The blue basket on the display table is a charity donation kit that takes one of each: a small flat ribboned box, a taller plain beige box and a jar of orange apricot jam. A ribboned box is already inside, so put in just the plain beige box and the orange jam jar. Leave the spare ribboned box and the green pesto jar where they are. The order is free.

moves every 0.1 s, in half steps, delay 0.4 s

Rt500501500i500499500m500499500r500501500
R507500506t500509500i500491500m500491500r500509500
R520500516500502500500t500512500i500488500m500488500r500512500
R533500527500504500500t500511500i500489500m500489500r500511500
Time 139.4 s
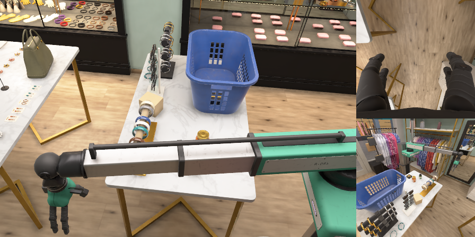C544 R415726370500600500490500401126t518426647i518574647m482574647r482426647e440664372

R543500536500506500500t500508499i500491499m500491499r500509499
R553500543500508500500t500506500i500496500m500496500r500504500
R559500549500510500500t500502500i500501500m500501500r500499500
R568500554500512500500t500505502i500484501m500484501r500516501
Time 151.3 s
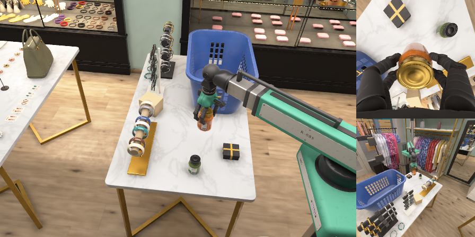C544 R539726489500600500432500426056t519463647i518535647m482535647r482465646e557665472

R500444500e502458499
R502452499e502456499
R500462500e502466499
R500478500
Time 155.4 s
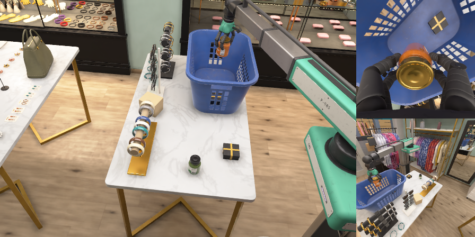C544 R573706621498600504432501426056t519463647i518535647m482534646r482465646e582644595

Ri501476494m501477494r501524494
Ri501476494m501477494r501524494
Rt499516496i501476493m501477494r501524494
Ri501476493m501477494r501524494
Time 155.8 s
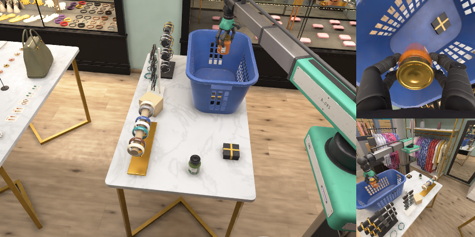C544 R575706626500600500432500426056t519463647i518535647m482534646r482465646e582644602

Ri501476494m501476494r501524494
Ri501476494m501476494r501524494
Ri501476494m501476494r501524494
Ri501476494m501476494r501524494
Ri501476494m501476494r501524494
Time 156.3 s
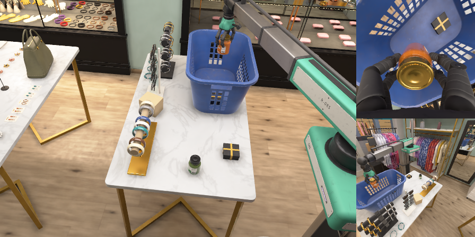C544 R575706626500600500432500426056t518463646i518535646m482535646r482465646e582644602

R499502498i501476494m501476494r501524494
R499508498i501476494m501476494r501524494e500512500
R500518500i501476494m501476494r501524494e500522500
R502526499i501476494m501476494r501524494e500530500
R502536499i501476494m501476494r501524494e500536500
R499544498i501476494m501476494r501524494e500542500
R500552500i501476494m501476494r501524494e500544500
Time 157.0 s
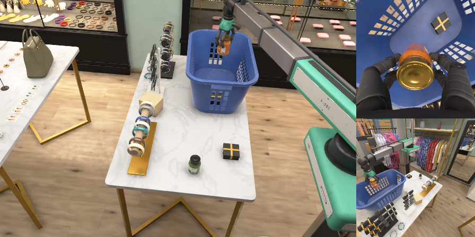C544 R575707626500600500432500426056t518463646i518535646m482535647r482465646e582645602

R500552500i501476494m501476494r501524494e500544500
R502552499i501476494m501476494r501524494e500542500
R499552498i501476494m501476494r501524494e500542500
R499552498i501476494m501476494r501524494e500542500
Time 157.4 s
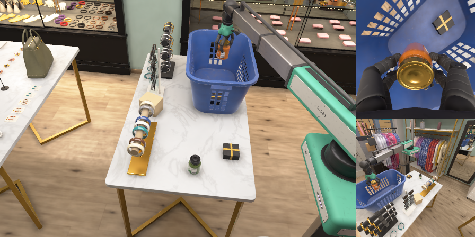C544 R575716626500600500432500426056t518463646i518535646m482535647r482465646e582653602

R500550500i501476494m501476494r501524494e500542500
R500554500i501476494m501476494r501524494e500542500
R500554500i501476494m501476494r501524494e500542500
R501554497i501476494m501476494r501524494e500542500
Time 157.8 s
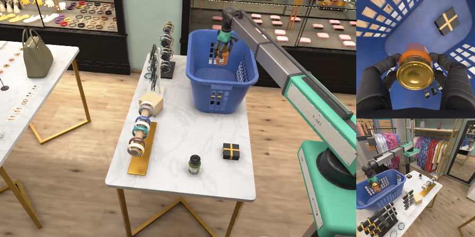C544 R575727626500600500432500426056t518463646i518535646m482535647r482465646e582666602

R502552499i501476494m501476494r501524494e500542500
R500552500i501476494m501476494r501524494e500544500
R500550500i501476494m501476494r501524494e500542500
R499552498i501476494m501476494r501524494e500542500
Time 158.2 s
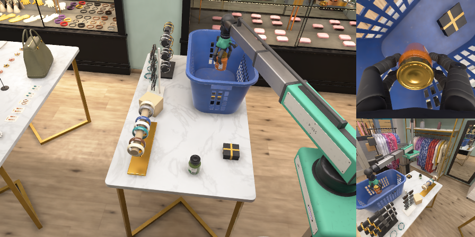C544 R575736626500600500432500426056t518463646i518535646m482535647r482465646e582673602

R500552500i501476494m501476494r501524494e500542500
R500552500i501476494m501476494r501524494e500544500
R500552500i501476494m501476494r501524494e500542500
R501552497i501476494m501476494r501524494e500542500
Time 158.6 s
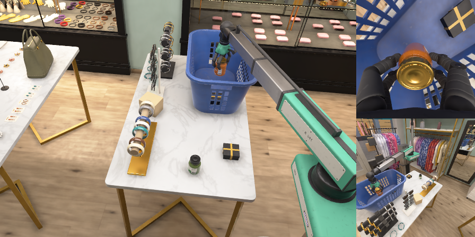C544 R575746626500600500432500426056t518463646i518535646m482535647r482465646e582683602

R501552497i501476494m501476494r501524494e500542500
R500548500i501476494m501476494r501524494e500542500
R500540500i501476494m501476494r501524494e501542502
R500530500i501476494m501476494r501524494e500534500
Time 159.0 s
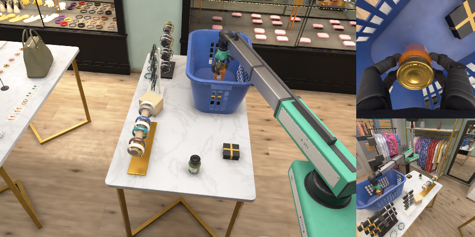C544 R575756626500600500432500426056t518463646i518535646m482535647r482465646e582693602

R500514500i501476494m501476494r501524494e500520500
R500504500i501476494m501476494r501524494e500508500
Ri501476494m501476494r501524494e500504500
Ri501476494m501476494r501524494
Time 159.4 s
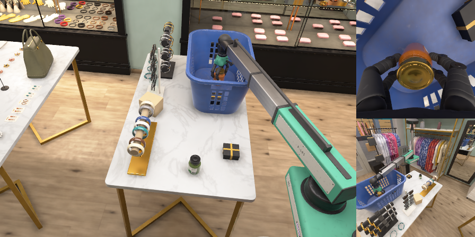C544 R575765626500600500432500426056t518463646i518535646m482535647r482465646e582703602

Ri501476494m501476494r501524494
Ri501476494m501476494r501524494
R500498500i501476494m501476494r501524494
Ri501476494m501476494r501524494
R500498500i501476494m501476494r501524494
Ri501476494m501476494r501524494
R500502500t500513498i501480496m501481496r501520496
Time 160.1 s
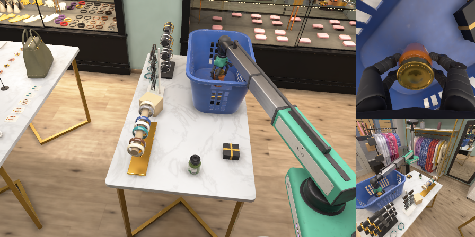C544 R575766626500600500432500426056t518463646i518535646m482535646r482465646e582705602

Rt500505499i500492499m500493499r500508499
Rt500499500i500501500m500501500r500499500
Rt500498500i500502500m500502500r500498500
R500500500t500497500i500503500m500503500r500497500
Rt500496500i500504500m500504500r500496500
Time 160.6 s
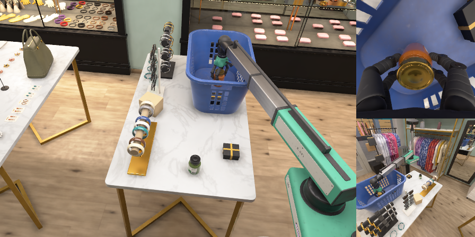C544 R575766626500600500432500426056t519463646i518535646m482535646r482465646e582705602

Rt500490500i500510500m500511500r500490500
Rt500494500r500492500
Ri500506500m500506500
Rm500502500
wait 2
